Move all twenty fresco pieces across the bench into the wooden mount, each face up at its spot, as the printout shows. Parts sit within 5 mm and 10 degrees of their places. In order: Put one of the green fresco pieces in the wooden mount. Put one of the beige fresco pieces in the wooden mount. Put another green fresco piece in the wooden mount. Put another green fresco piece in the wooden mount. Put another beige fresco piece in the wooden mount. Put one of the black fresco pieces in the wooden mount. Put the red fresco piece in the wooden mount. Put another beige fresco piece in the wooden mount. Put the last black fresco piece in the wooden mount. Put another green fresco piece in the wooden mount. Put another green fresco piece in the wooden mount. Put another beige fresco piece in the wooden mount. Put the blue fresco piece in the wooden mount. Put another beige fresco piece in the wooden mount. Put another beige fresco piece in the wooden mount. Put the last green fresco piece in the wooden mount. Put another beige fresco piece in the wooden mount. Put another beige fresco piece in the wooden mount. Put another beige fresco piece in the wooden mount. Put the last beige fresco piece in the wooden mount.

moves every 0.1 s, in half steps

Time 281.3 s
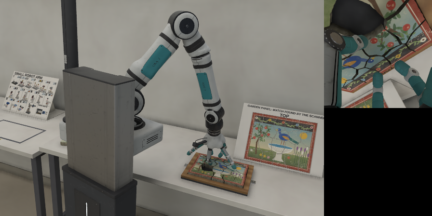C519 R573670562513597522548474584056t500464647i612463629m521529647r479529647l387463629e523517538

R498508498
R500510500
R500510500
R498510498
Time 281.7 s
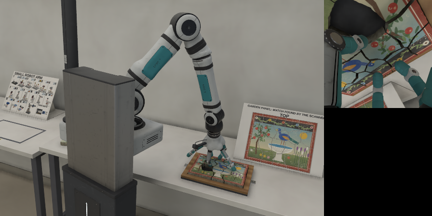C519 R573672562513597522548474584056t500464647i612463629m521529647r479529647l387463629e525518538

R498510498
R500508498
R500506500
hold
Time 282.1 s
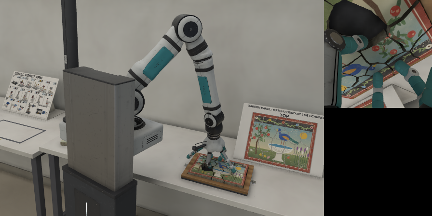C519 R573674562513597522548474584056t500464647i612463629m521529647r479529647l387463629e526520539

R500500502
R502498504
R502498506
R502498504
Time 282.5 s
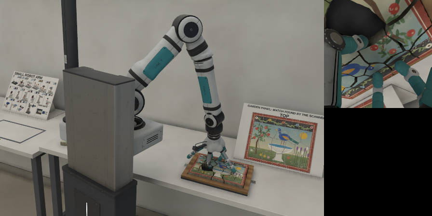C519 R573674563513597522548474584056t500464647i612463629m521529647r479529647l387463629e527520539

hold
hold
hold
R498496498
R496490496
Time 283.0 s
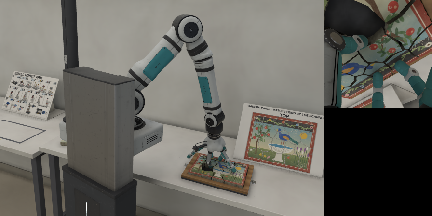C519 R574674563513597522548474584056t500464647i612463629m521529647r479529647l387463629e527520539

R496476494
R496466494
R498474496
hold
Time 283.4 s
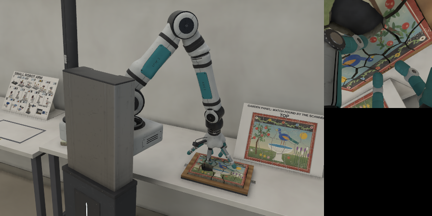C519 R573669562513597522548474584056t500464647i612463629m521529647r479529647l387463629e522516538

hold
hold
hold
R498498498500490500500
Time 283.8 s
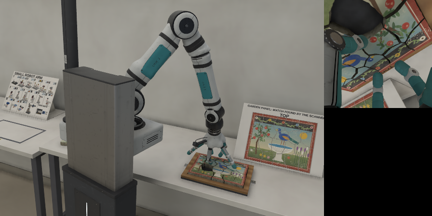C519 R573669562512597522547474584056t500464647i612463629m521529647r479529647l387463629e522516538

R498498496500480500500
R500498496500484500500
hold
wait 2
R500500500
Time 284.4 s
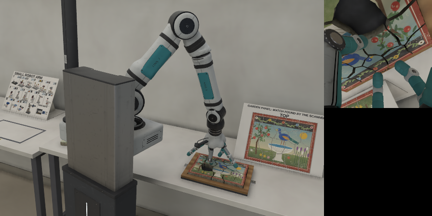C519 R573669562510597523539475588056t500464647i612463629m521529647r479529647l387463629e523517537

R500504500
R498508498
R498508498500502500500
R498510498
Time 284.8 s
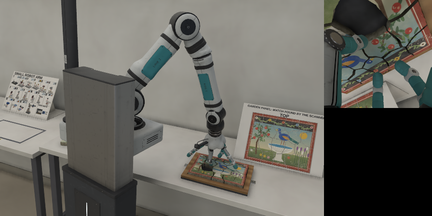C519 R573670562510597523540475588056t500464647i612463629m521529647r479529647l387463629e524518537

R498510498
R498510498
R500510500
R500510500
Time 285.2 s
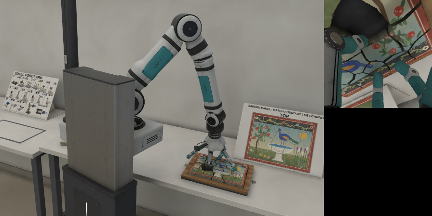C519 R573673562510597523540475588056t500464647i612463629m521529647r479529647l387463629e526519538

R498508498
R498504498
R500500502
R502498504
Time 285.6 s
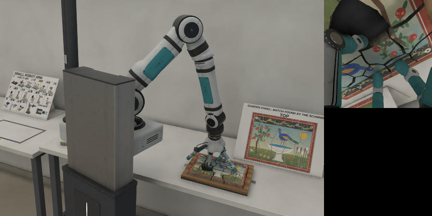C519 R573674562510597523540475588056t500464647i612463629m521529647r479529647l387463629e527520538

R500498504
R500500504
hold
R500498502
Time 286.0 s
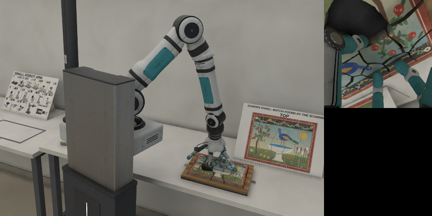C519 R574674563510597523540475588056t500464647i612463629m521529647r479529647l387463629e527520539

hold
hold
hold
R498496496
R498490494
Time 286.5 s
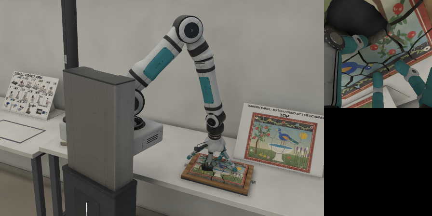C519 R574674563510597523540475588056t500464647i612463629m521529647r479529647l387463629e527520539

R498476494
R496466494
R496474496
hold
